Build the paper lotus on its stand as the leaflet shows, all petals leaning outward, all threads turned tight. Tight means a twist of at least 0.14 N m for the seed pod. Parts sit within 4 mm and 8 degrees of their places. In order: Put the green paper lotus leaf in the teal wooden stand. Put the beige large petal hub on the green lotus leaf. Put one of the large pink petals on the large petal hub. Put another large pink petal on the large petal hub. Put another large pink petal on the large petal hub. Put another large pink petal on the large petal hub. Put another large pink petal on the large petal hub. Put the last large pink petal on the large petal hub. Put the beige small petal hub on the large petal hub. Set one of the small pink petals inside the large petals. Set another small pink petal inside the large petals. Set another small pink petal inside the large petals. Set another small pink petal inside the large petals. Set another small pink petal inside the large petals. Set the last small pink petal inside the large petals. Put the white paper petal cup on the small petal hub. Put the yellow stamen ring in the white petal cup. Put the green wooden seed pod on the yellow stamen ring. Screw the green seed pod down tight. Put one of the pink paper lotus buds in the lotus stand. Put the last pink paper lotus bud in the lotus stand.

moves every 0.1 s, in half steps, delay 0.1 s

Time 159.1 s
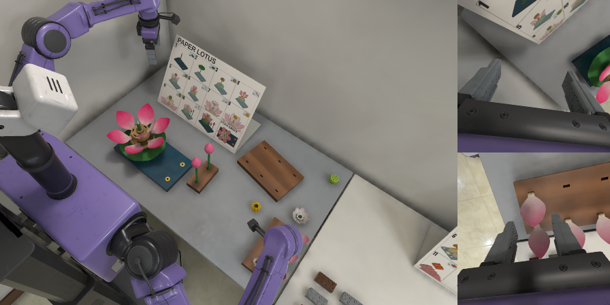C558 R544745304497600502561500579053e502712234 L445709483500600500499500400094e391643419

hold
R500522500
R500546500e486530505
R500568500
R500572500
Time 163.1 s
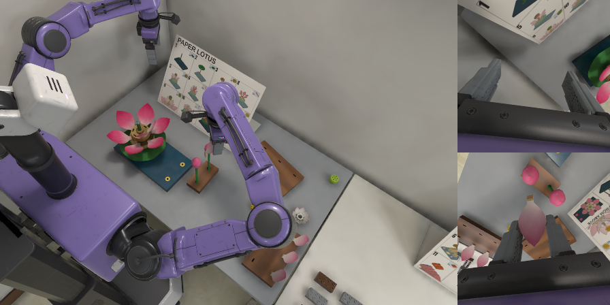C558 R501706383498600498477501597038e533659302 L445709483500600500499500400094e391643419

R363462627504446500500e423472651
R357470622504448500500e412484646
R352482616504448500500e402494639
R348496610502448500500e394508633
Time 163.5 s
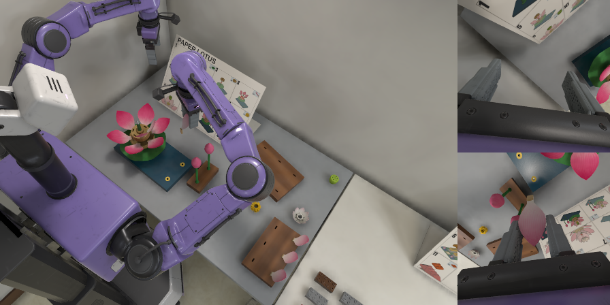C558 R480700402498600498451501587038e522654326 L445709483500600500499500400094e391643419

R348516604502448500500e389522625
R351538594504452500500e390536615
R370570577504460500500e407552594
R396596559504468500500e431562573
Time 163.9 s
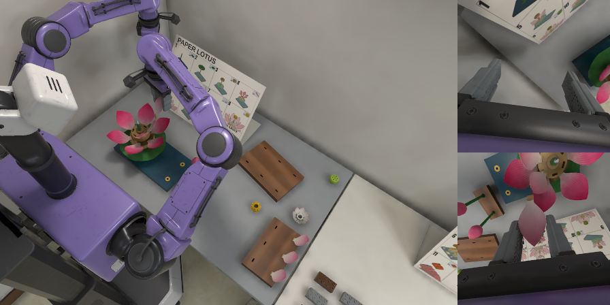C558 R457703417499600497429501571038e505656347 L445709483500600500499500400094e391643419

R435606538504478500500e464564550
R466598522e486552531
R489570511e501536514
Re504520506
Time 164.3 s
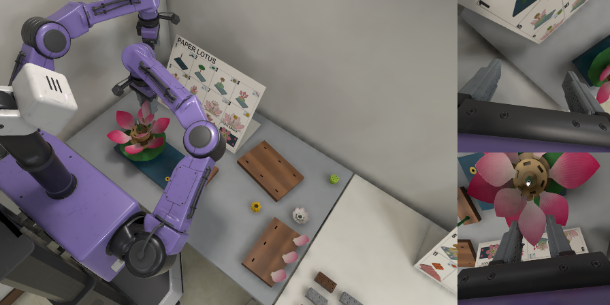C558 R446718423499600498421500562038e496665356 L445709483500600500499500400094e391643419

hold
hold
hold
R500506500498500500500
R500510502496500502500
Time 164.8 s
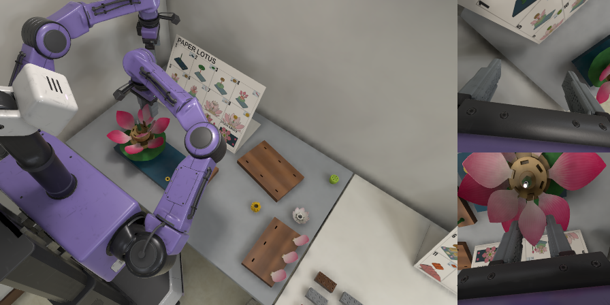C558 R446721424499600499421500562038e497667357 L445709483500600500499500400094e391643419

R500514502
R500514502
R502516500
R502518500
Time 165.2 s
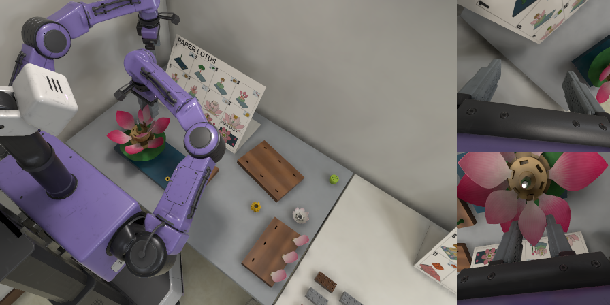C558 R446723424498600497421500562038e496668358 L445709483500600500499500400094e391643419

R500522498
R500522500
R500520500
R500514500
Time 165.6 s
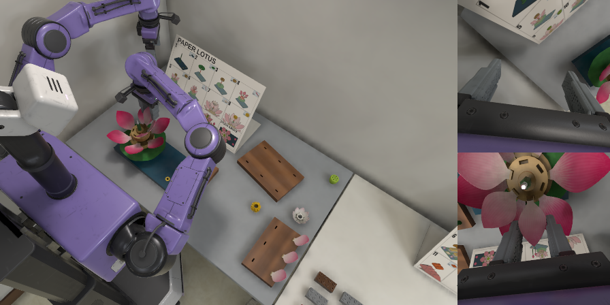C558 R446726424498600497421500562038e497670358 L445709483500600500499500400094e391643419

hold
R500504498
hold
hold
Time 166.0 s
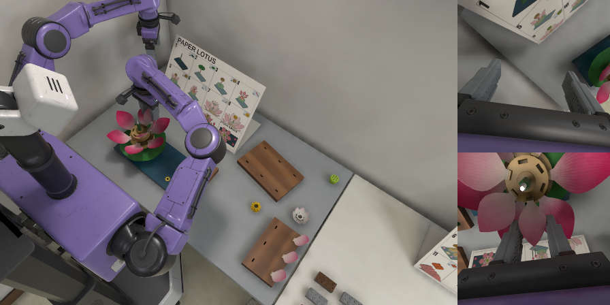C558 R446728424498600497421500562038e497670358 L445709483500600500499500400094e391643419

hold
R500500500500500500510
hold
hold
hold
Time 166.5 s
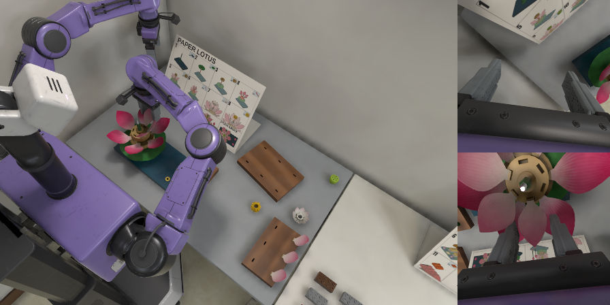C558 R446728424498600497421500562048e497670358 L445709483500600500499500400094e391643419

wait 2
R500474500e498494500
R500448500e496482496
R502424498e492468493
R509418491500504500500e497458488
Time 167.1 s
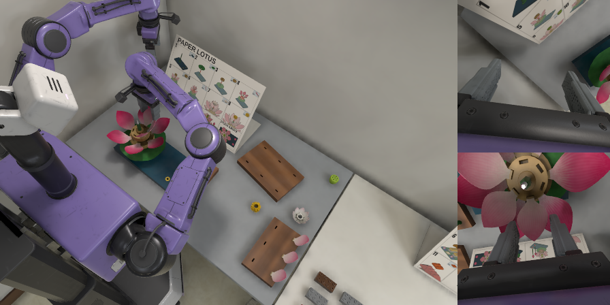C558 R446724424498600497421500562048e497670358 L445709483500600500499500400094e391643419

R530424470500512500500e526454468
R558440444502522498500e562452444
R592460414502534496500e596454417
R616478392504542496500e616460392
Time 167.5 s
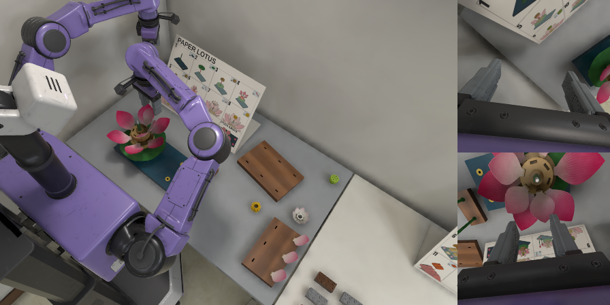C558 R450713419498600498425500567048e499663354 L445709483500600499499499400094e391643419

R631496377502546496500e621470372
R635506371502548496505e616482360
R636516369500550496500e605492351
R636520369500550496500e591504346
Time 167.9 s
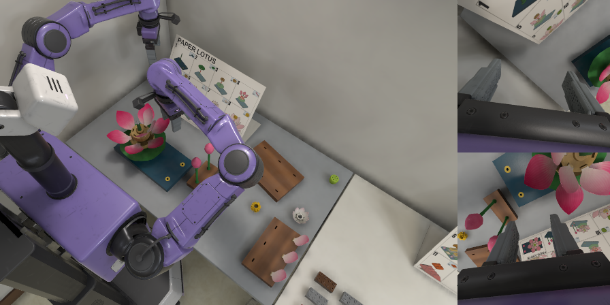C558 R470711402500600501443500582053e517658336 L445709483500600500499500400094e391643419

R634524369500550496500e577514341
R634528369500550494500e566526336
R633530371500550494500e552536333
R633532371500550494500e538548332
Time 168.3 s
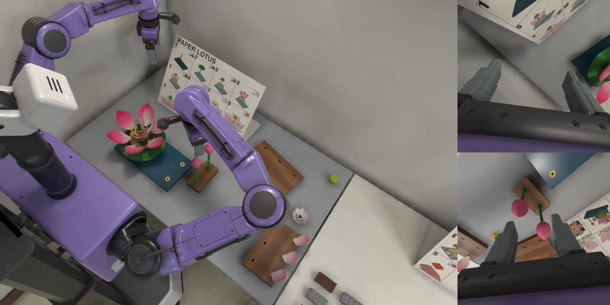C558 R491715382503600502467499594053e531659312 L445709483500600500499500400094e391643419

R633536371498550494500e526562333
R634538369498550494500
R634540369498548494500
R634540369498548494500
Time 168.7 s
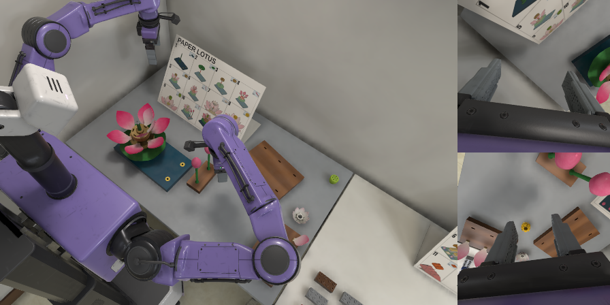C558 R511720363506600501493499600053e536668286 L445709483500600500499500400094e391643419

R633542371496548494500
R631544371496550494500
R631548371496550494500
R631550371496550494500
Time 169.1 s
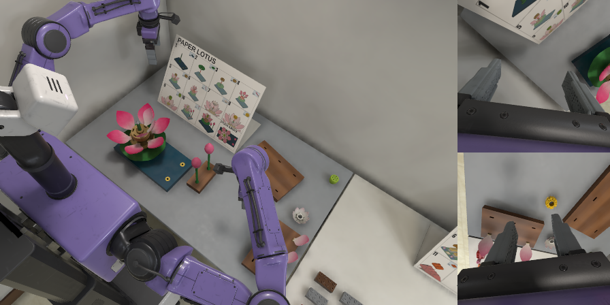C558 R532726343509600499518499598053e533682263 L445709483500600500499500400094e391643419

R631552371496548494500
R629554371494548494500e443568432
R627558373494546494500e446558444
R621562376494546494500
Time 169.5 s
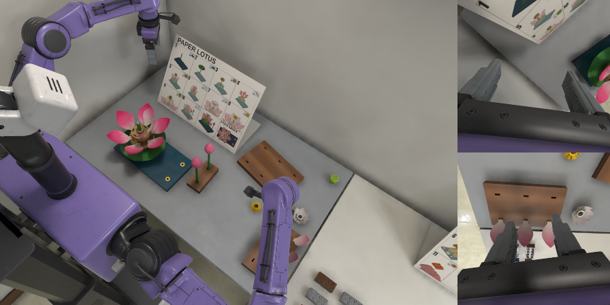C558 R552733324510599496542499591053e524697249 L445709483500600500500500400094e391643419

R601562397494538494500
R576558421496528496500
R546542451
R524526476498508498500
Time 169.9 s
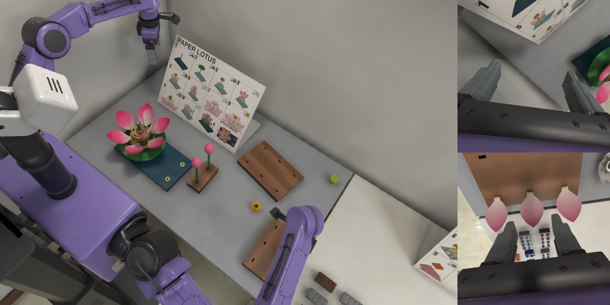C558 R567743309511599492559500581053e518703244 L445709482500600500499500400094e391643419

R509510491
hold
hold
R500524498
R500548498500502500500
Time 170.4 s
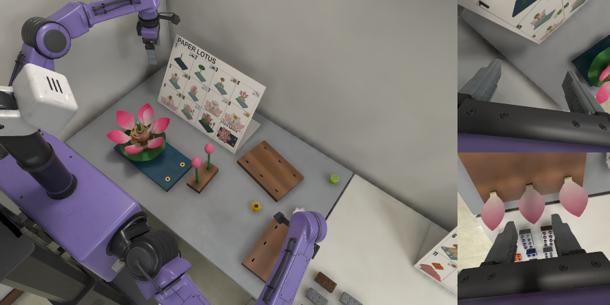C558 R569745307512599491561500579053e517704243 L445709483500600500499500400094e391643419

R500570498
R500572500
R500554500
hold
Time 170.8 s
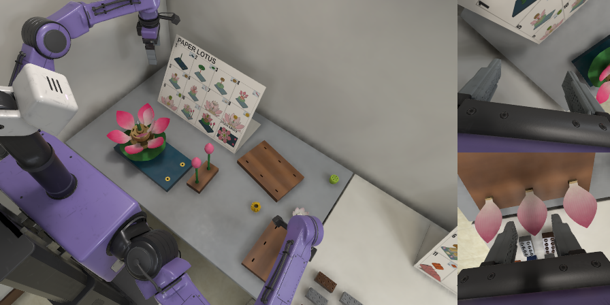C558 R569753307511599491561500579053e516705243 L445709483500600500499500400094e391643419

hold
hold
hold
R500500500500500500484
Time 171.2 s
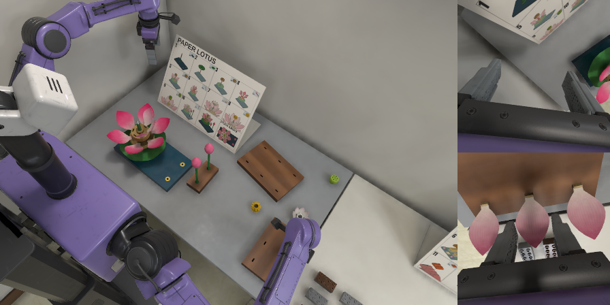C558 R569757307512599491561500579053e516706242 L445709483500600500499500400094e391643419

hold
hold
hold
hold
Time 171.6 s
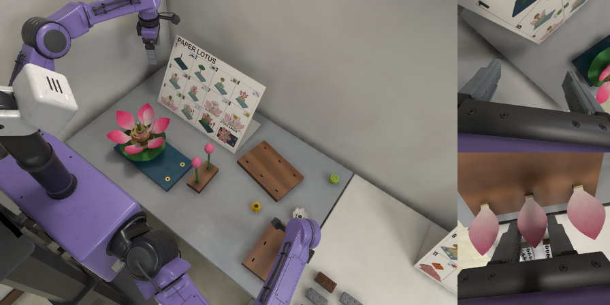C558 R569757307512599491561500579040e516706242 L445709483500600500499500400094e391643419

hold
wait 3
R500496500
R500474500
R498448504500498500500e504496502
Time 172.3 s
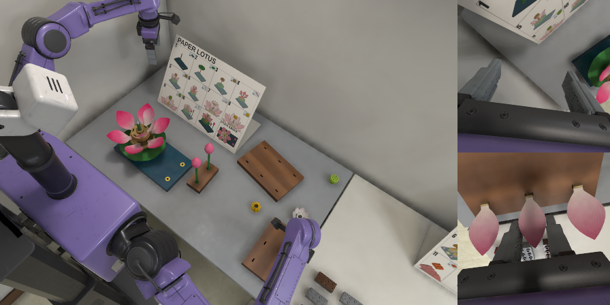C558 R569757307512599491561500579037e516706242 L445709483500600500499500400094e391643419

R493428520500486500500e513492511
R485418543500472500500e525482520
R472416582500444500500
R460414615498422498500
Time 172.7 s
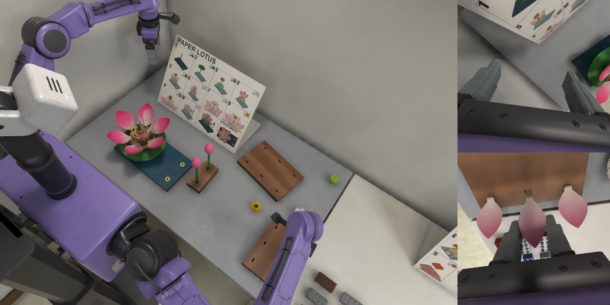C558 R568746310512599492555500584037e517705243 L445709482500600500499500400094e391643419

R446416639498404500500
R435420648498394500500
R430426645500390500500
R426432641500390500500
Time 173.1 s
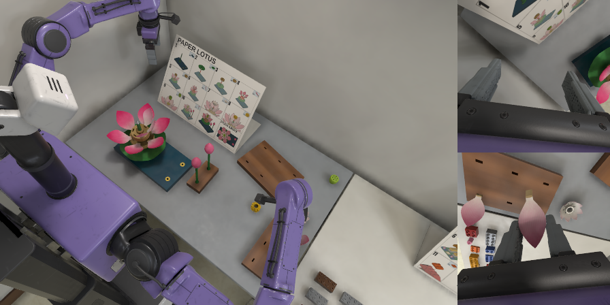C558 R560734331515599498509501600037e526695251 L445709483500600500499500400094e391643419

R422436637502390500500
R417438632500390500500
R413442626502390500500
R407444620502388500500
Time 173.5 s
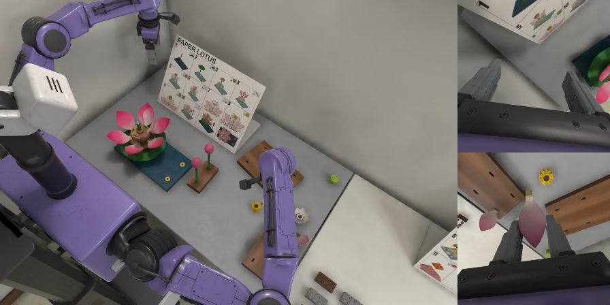C558 R548724352514599506452501588037e533682263 L445709483500600500499500400094e391643419

R404446614502388500500e514440585
R400448609502388502500e510444589
R397450603502390502500e508454591
R393452599502390502500e504458592
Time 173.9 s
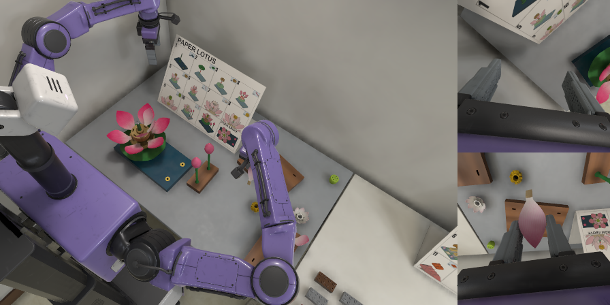C558 R533715369508599513411501546037e535671276 L445709483500600500499500400094e391643419

R387454590502390500500e499464594
R384456584502390500500e495470596
R380460578502390500500e491474598
R377462572502390502500e487478599
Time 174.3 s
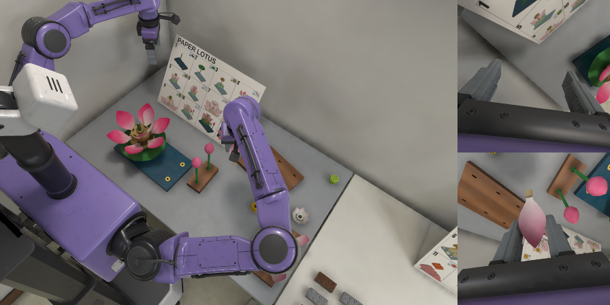C558 R516708383499599516401501490037e535664291 L445709483500600500499500400094e391643419

R373464565500390502500e483482603
R372466559500390502500e479488603
R368470553502390502500e473492604
R364472547502390502500e466496606
